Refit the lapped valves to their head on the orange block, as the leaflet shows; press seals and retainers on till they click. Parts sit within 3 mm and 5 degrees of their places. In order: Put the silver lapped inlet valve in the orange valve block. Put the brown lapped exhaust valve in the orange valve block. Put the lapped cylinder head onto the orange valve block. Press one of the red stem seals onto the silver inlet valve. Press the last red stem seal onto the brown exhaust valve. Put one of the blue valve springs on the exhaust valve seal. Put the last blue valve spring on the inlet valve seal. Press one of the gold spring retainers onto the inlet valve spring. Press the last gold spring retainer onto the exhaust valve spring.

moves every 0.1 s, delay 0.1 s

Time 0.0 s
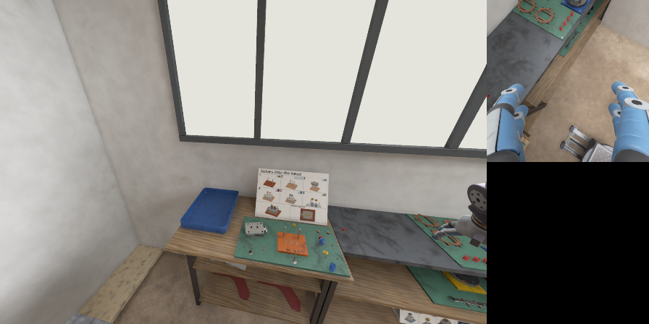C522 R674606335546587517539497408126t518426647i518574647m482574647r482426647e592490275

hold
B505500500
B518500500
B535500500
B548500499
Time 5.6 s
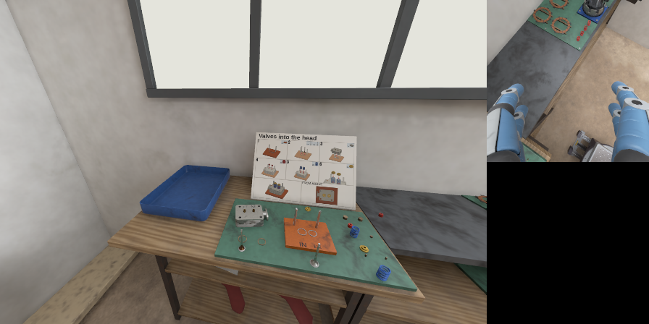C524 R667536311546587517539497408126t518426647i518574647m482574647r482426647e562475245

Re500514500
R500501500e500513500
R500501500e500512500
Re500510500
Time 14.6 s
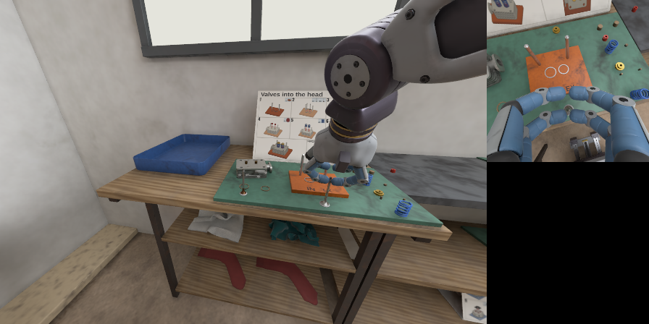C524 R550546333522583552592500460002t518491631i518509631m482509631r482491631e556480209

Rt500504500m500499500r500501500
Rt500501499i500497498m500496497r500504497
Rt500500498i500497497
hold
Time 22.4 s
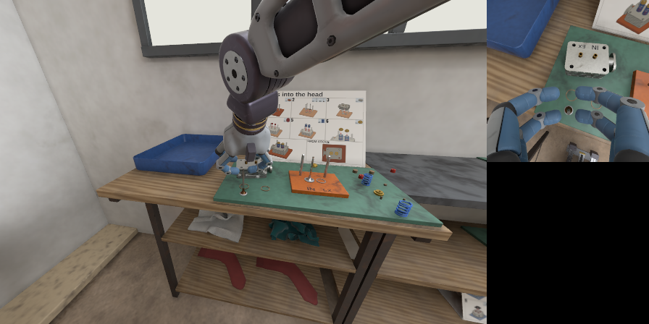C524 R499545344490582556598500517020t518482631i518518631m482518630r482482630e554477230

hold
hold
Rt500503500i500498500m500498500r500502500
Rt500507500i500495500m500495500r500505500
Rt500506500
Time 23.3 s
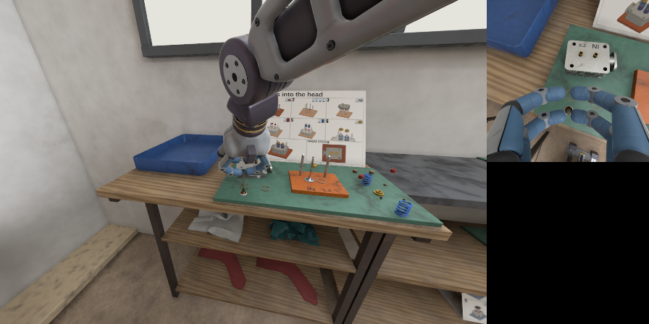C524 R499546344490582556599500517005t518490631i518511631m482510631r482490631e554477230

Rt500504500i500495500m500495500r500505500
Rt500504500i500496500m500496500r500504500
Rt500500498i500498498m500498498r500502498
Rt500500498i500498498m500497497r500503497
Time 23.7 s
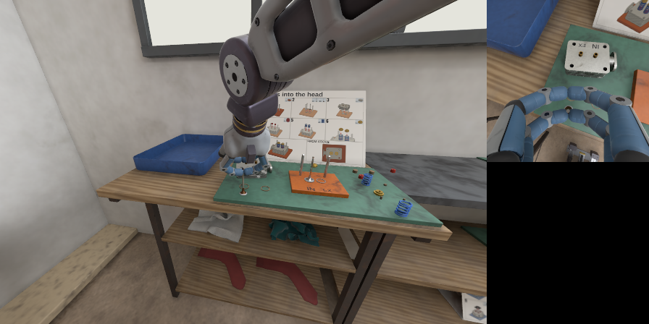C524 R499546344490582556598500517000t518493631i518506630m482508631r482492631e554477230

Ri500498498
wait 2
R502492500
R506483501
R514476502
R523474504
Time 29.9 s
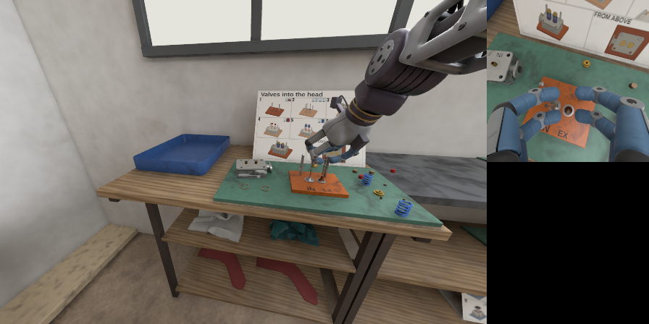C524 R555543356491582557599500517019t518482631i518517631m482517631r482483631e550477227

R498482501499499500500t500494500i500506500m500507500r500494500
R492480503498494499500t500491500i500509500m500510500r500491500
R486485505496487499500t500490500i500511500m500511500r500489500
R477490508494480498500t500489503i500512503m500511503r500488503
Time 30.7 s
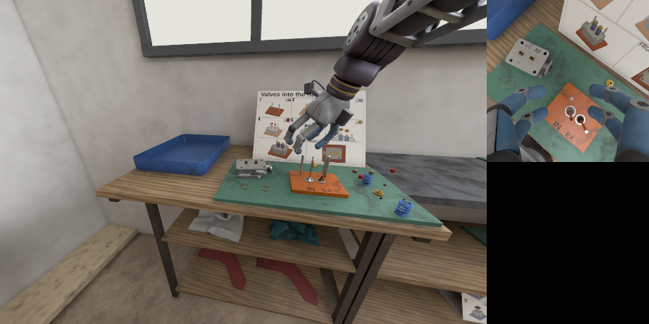C524 R539535361475590535580499560066t518459643i518540642m482541643r482459642e551477244

R460507515492466493500t500489504i500512505m500510504r500490504
R460509515492466492500t500490500i500510501m500511501r500489501
R459510514493467491500t500493500
R461512514495469491500
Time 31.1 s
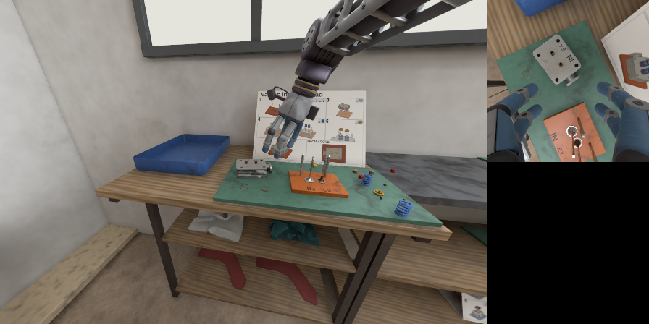C524 R524538365474595515549500587090t518447647i518553647m482552646r482448646e549480259

R464513513497471491500m500502500r500498500
R469513510498475492500
R475512508499479494500
R483511506499486496500
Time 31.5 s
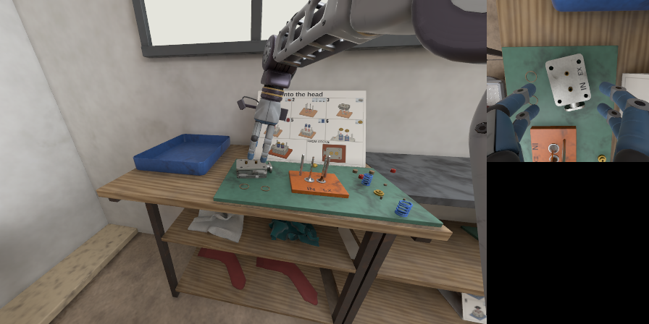C524 R511543369483598502512500599094t518445647i518555646m482555646r482445646e542485274

R489511504500491497500
R494507502
R498502500500498500500
hold
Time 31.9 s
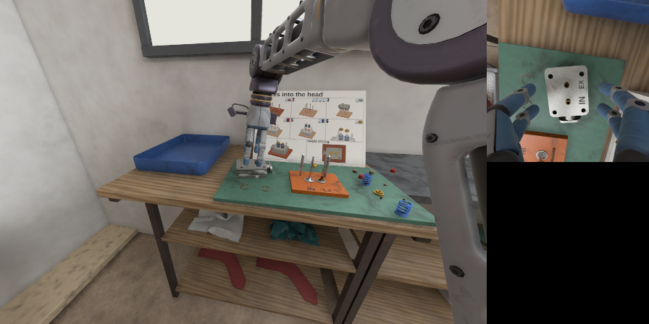C524 R507547371486599500501500600094t518445647i518555646m482555646r482445646e539487279

hold
R500505500500498500500
R501511499500495500500
R501518500
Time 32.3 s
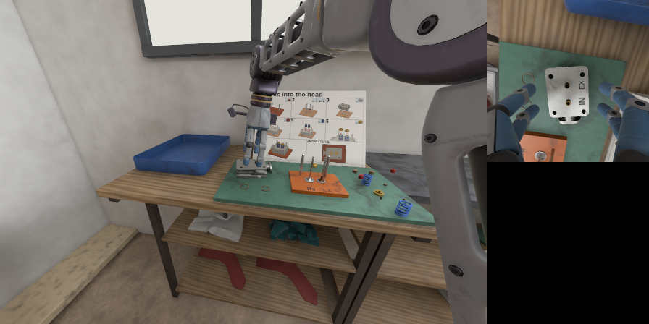C524 R506548371486599500498500600094t518445647i518555646m482555646r482445646e539487279

R501521500500498500500
R500520500
R500514499
R500507500
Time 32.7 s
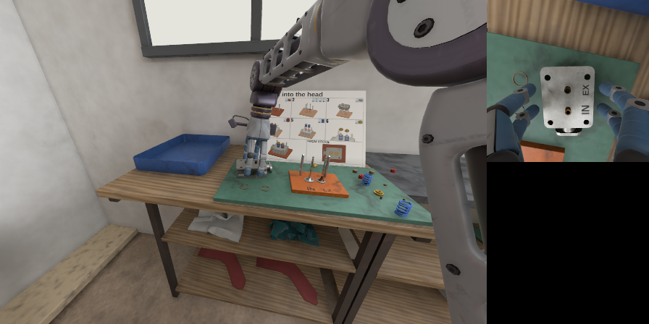C524 R507556370486599499495500600094t518445647i518555646m482555646r482445646e539487280

hold
R500500500
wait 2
Rt500505500i500496500m500496500r500504500
Rt500508500i500492500m500492500r500508500
Rt500511499i500490500m500489500r500511500
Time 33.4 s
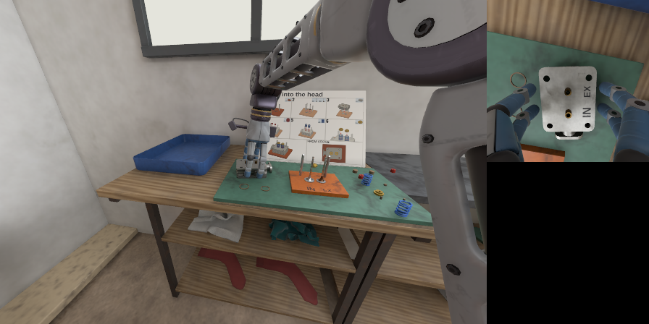C524 R507557370486599499495500600089t518448647i518553646m482553646r482447646e539487280

Rt500509497i500489495m500489495r500511495
Rt500506497i500495498m500495498r500506498
Rt500498500i500497501m500497501r500503501
Rt500504502i500482500m500482500r500517500
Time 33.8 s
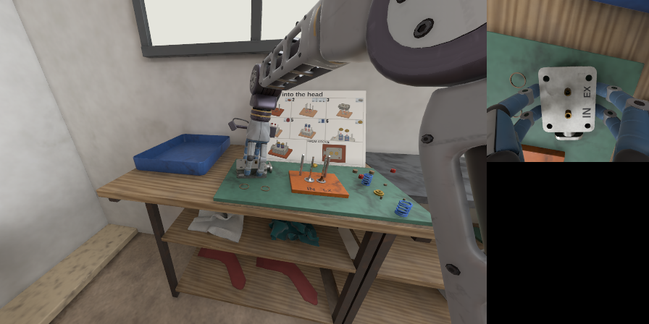C524 R507557370486599499495500600073t518456644i518545644m482545644r482456644e539487280

Rt500514501i500469496m500469496r500530496
Rt500517499i500467493m500467493r500534493
Rt500518498r500535492
Ri500468493m500468493r500536492
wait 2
R501492500500498500500
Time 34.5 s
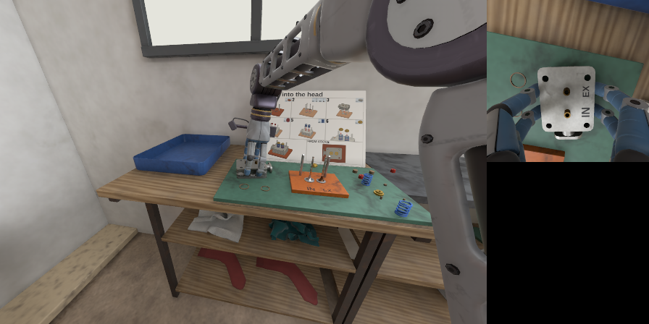C524 R507557370486599499495500600070t518456646i518542646m482542646r482456645e539487280

R502484499500496500500
R505480498500490500500
R509480496500483500500
R514481495500475500500
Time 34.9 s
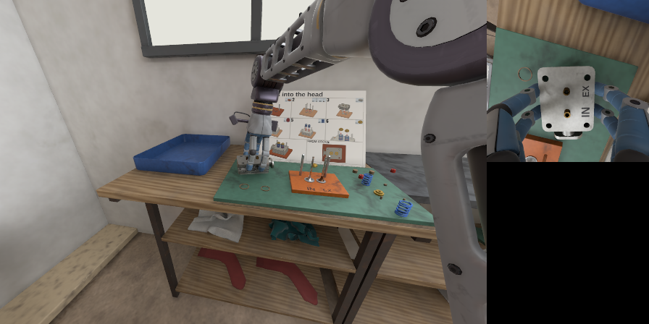C524 R508552370486599498486500599070t518456646i518542646m482542646r482456645e539487280

R517480494500469500500
R518481493500465500500
R519482492500464500500
R519483492500463500500
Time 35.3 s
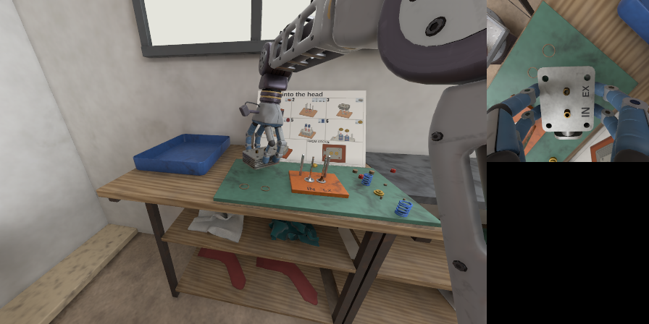C524 R515544367488599492445500584070t518456646i518542646m482542646r482456645e541487279

R519483493500463500500
R519484493499463500500
R520485492499463500500
R519486492500463500500
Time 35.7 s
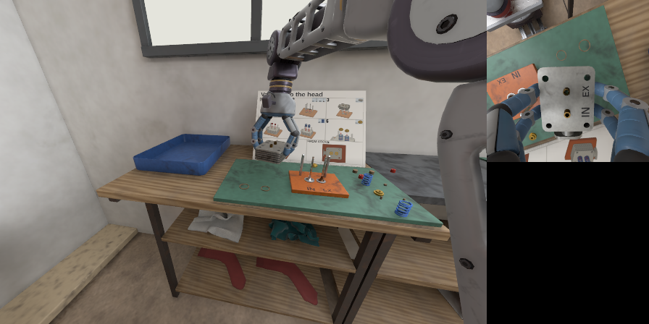C524 R523538364494599487411500545070t518456646i518542646m482542646r482456645e543487279

R519485492500463500500
R518486492500463500500
R519487492499463500500
R519488491500463500500
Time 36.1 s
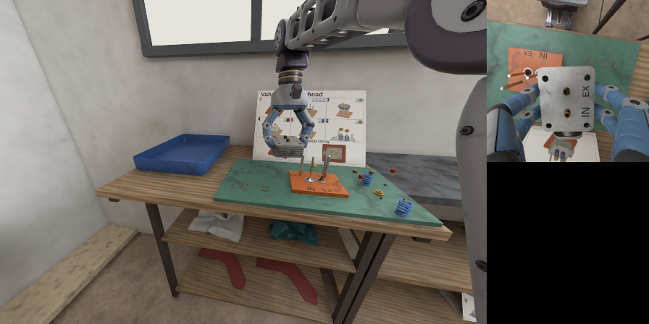C524 R532533360501599486401500488070t518456646i518542646m482542646r482456645e545485276

R519488492500463500500
R519489491500463500500
R519491492499463500500
R519491491500463500500
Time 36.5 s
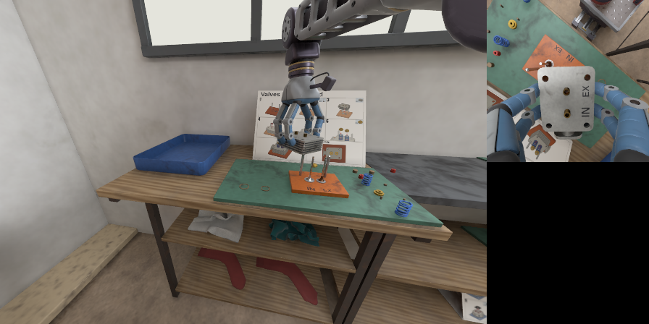C524 R539530357507599488416500446070t518456646i518542646m482542646r482456645e546484273

R519493492500463500500
R518495491500464500500
R517498493500467500500
R514501493500472499500
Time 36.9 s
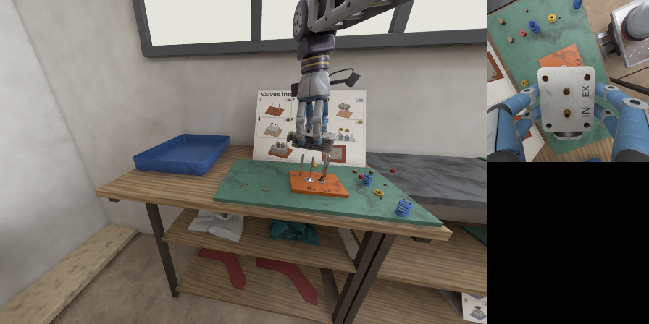C524 R546528354512599493453499412070t518456646i518542646m482542646r482456645e548482266

R512505495500477499500
R508509496500484500500
R505511497500490500500
R502507498
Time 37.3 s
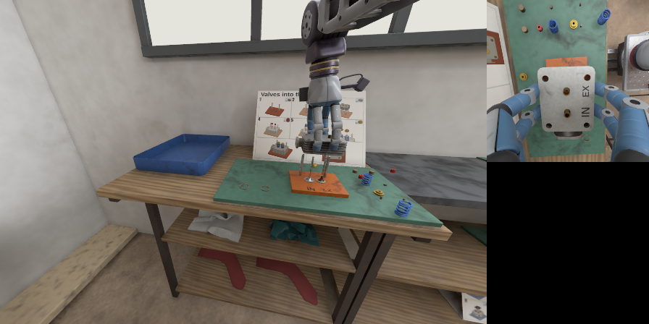C524 R551532352514599497482500402070t518456646i518542646m482542646r482456645e549480260

hold
hold
hold
R499500500
R498502501
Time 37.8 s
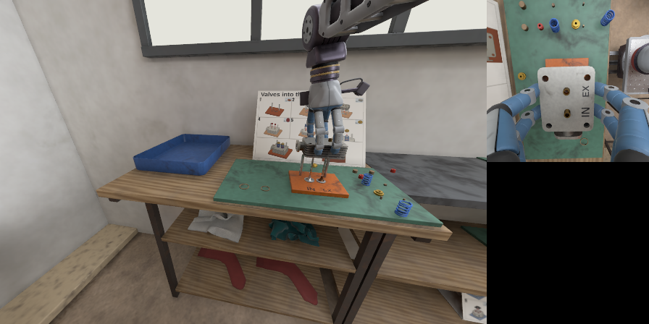C524 R551533352514599497483500402070t518456646i518542646m482542646r482456645e549480260

R498503501
R499503500
R500503499
R500504500
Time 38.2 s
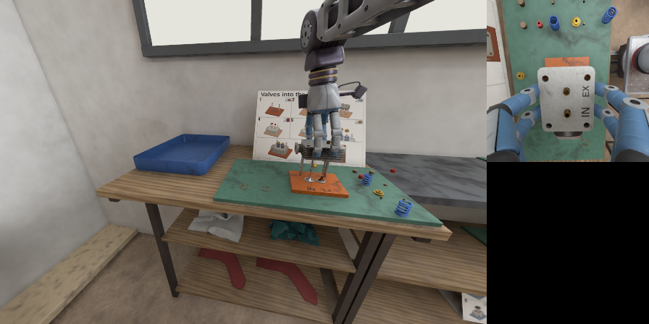C524 R551534352514599497482500402070t518456646i518542646m482542646r482456645e549480260

R500504500
R500504500
R500504499
R500505500
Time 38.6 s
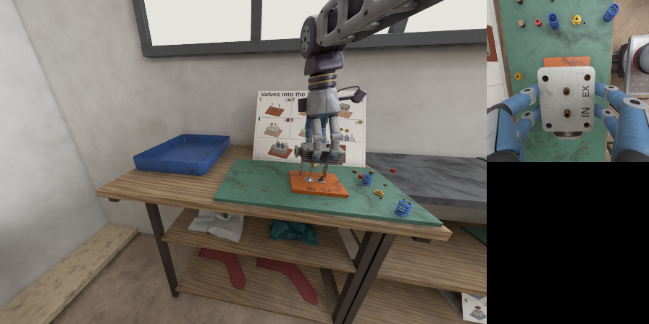C524 R551537352514599497482500402070t518456646i518542646m482542646r482456645e549480260

R500505500
R500504500
R500504500
R500504500
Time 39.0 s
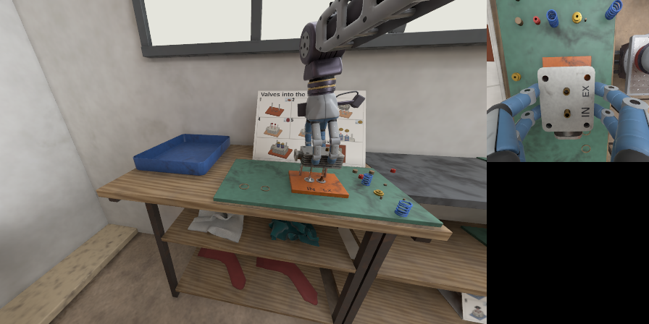C524 R551539352514599497482500402070t518456646i518542646m482542646r482456645e549480260

R500505500
R500504500
R500504500
hold
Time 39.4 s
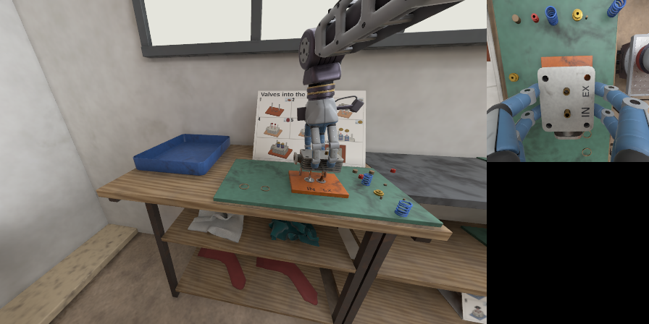C524 R551542352514599497482500402070t518456646i518542646m482542646r482456645e549480260

hold
hold
R499509500
R499519500
R500523500
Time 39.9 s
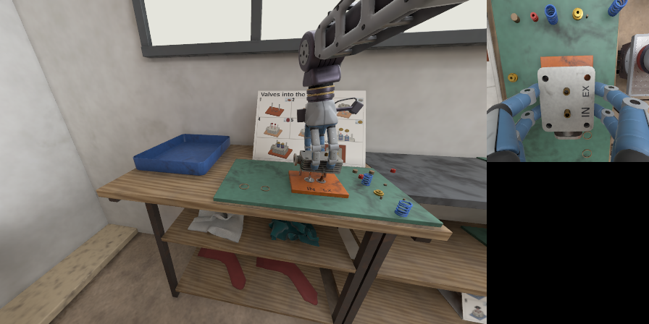C524 R551545352514599497482500402070t518456646i518542646m482542646r482456645e549480260

R500518500
R500513500
R499508500
R500504500
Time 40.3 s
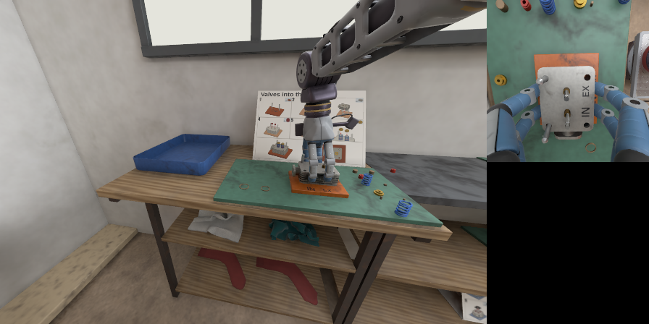C524 R551552352514599497482500402070t518456646i518542646m482542646r482456645e549480260

R500501500
R500500500
hold
hold
R500501500t500509499i500483498m500483498r500518498
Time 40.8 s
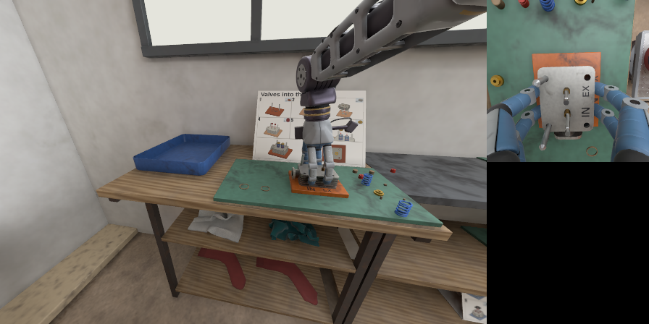C524 R551554352514599498482500402070t518456646i518542646m482542646r482456645e549480260

Rt500501500i500500501m500500501r500501500
Rt500499500i500500501m500500501r500500501
Ri500500501m500500501r500500502
Rt500499500i500500501m500500501r500500501
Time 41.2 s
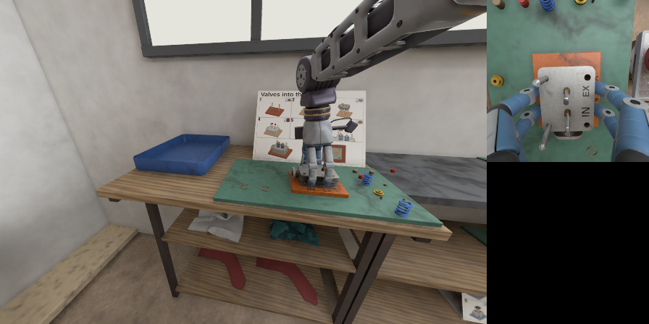C524 R551554352514599498482500402074t518454646i518544647m482544646r482454646e549480260

Rr500499500
Rt500495500i500504500m500504500r500495500
Rt500492501i500509500m500509500r500492500
Rt500490500i500511499m500511499r500490500
Rt500493500i500510499m500510499r500492500
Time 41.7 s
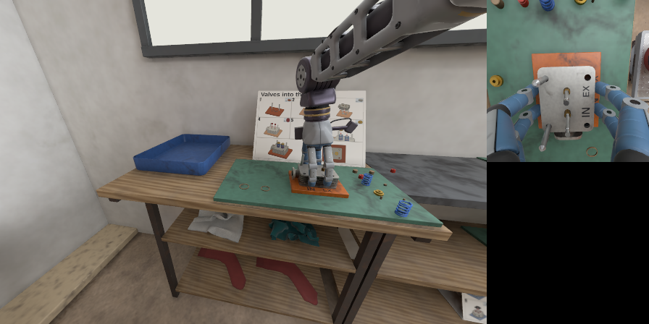C524 R551554352514599497482500402083t518449647i518548647m482548647r482450647e549480260

hold
Ri500503500m500503500r500498500
hold
hold
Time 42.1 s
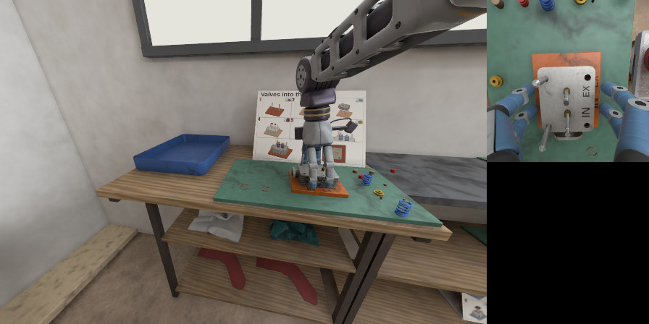C524 R551554352514599497482500402100t518442647i518558647m482558646r482442647e549480260

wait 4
R500488500t500505500i500497500m500496500r500503500
R501476500500502500500t500509500i500493500m500493500r500507500
R505465501500509501500t500511500i500490500m500490500r500510500
R510462503500517501500t500508500i500489500m500489500r500511500
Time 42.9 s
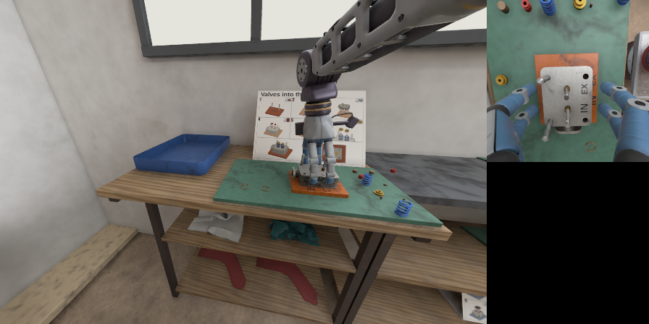C524 R551548352514599497480500402089t518449647i518554647m482553646r482447647e549480260

R516468505501526501500t500505500i500489496m500489495r500511496
R520478505501532501500t500504499i500489491m500489491r500511491
R522489505501536502500t500504496i500489487m500489487r500510487
R523495506501536501500t500506492i500490488m500490489r500510488
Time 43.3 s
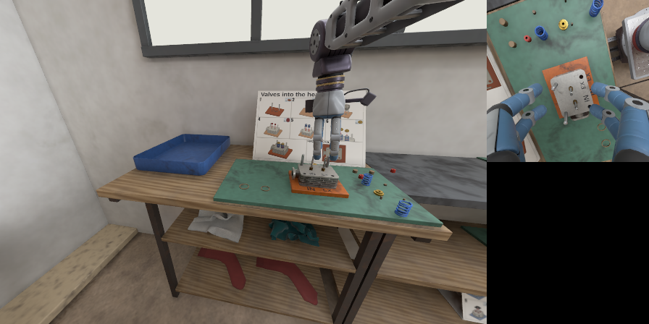C524 R557537354511599494451500413068t518456646i518540643m482540642r482460643e551480263

R523500506501536501500t500508489i500490492m500490493r500509492
R523502505501536501500t500509488i500490497m500490497r500510497
R522505504502536501500t500509492i500490499m500494499r500510499
R522506505502536500500t500507496i500495500m500495500r500505500
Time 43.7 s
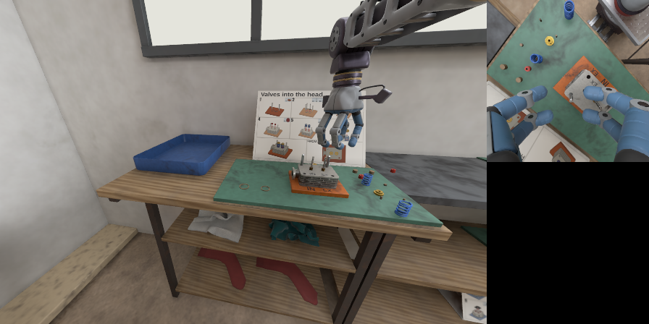C524 R567536356504600492412500453042t518468633i518526631m482526631r482474631e555482268

R522508505502536500500t500506499i500495500m500495500r500505500
R522509505502537500500t500505500m500495500
R522511505502537500500t500505500r500503500
R522512505502536499500t500506500
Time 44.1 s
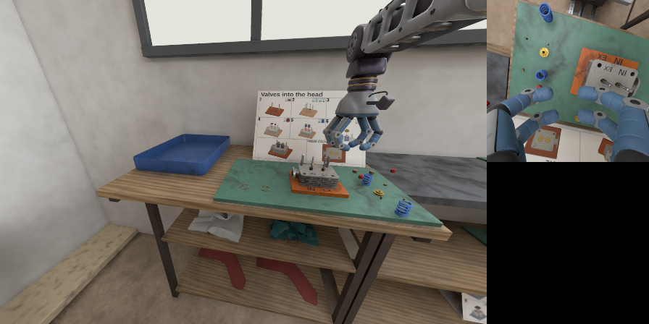C524 R576539358500600494400500503028t518475631i518520631m482520631r482480631e558483270

R522513505502536499500t500503499i500496498m500496498r500504498
R522513504502536499500t500501500i500499500m500499500r500501500
R522515505502536499500
R522516504502536498500t500502501i500502501m500502501r500498501
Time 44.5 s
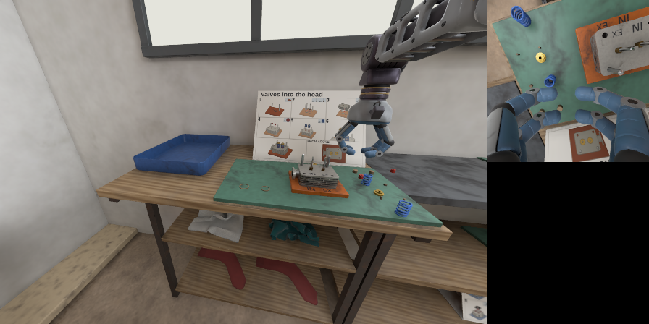C524 R585544360498600497414500551022t518479630i518517630m482517630r482482630e561484271

R520517505501534498500t500502500
R519517504501532498500r500499500
R516516504501527499500
R514514503501522499500
